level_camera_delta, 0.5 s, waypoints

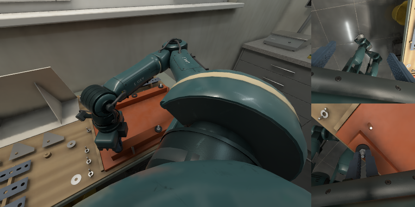R -130 394 207, 0 100 -1, 2 1 100, 11. L -399 192 -275, -1 100 1, -15 -1 99, 110. Base. Head -60 43. Camera 481, 0 68 73, 100 0 0

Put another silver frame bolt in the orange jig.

R500492500500500500509 L500500500 B500500500 E501500
